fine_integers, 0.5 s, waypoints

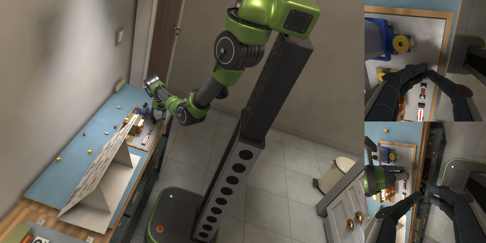R 219 -103 182, 34 0 -94, -91 -25 -33, 14, tips 0 -16 146, 12 15 147, -12 15 147. L 366 -103 64, 9 0 -100, -100 0 -9, 4, tips 0 12 145, 12 -8 146, -12 -11 147. Base. Camera 132 1035 1021, 6 -78 -62, -95 -24 21
21883,-10306,18226,-22953,17731,-4040,1363,0,-1590,14567,1152,1497,14668,-1151,1468,14675,36554,-10348,6397,-21740,21766,-913,446,0,1204,14508,1151,-770,14613,-1152,-1134,14725,0,0,0

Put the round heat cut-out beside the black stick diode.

21847,-10238,18237,-22964,17728,-4054,1396,0,-1661,14527,1152,1462,14656,-1151,1451,14674,36499,-10235,5579,-21719,21844,-849,0,0,404,14202,1152,-439,14487,-1152,-41,14318,-10,-2,0
